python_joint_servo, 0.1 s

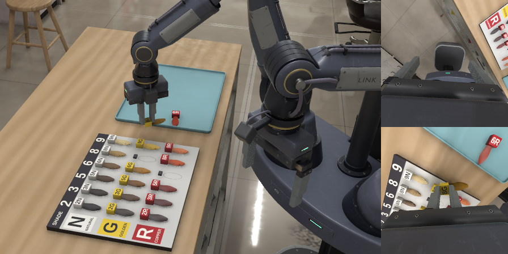R joints -10 17 -51 107 -4 50 66, 350 -436 927, -1 0 -100, -98 20 1, 19. L joints -32 19 -5 78 -16 92 28, 432 109 1153, 0 0 -100, 0 -100 0, 110. Torso joints 493. Camera 952 540 1748, -49 -63 -59, -80 59 3
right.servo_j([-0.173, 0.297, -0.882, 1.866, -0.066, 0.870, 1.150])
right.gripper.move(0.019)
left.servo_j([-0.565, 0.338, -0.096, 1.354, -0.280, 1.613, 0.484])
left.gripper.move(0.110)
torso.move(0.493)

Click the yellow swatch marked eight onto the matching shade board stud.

right.servo_j([-0.261, 0.401, -0.911, 1.816, 0.026, 0.875, 1.493])
right.gripper.move(0.000)
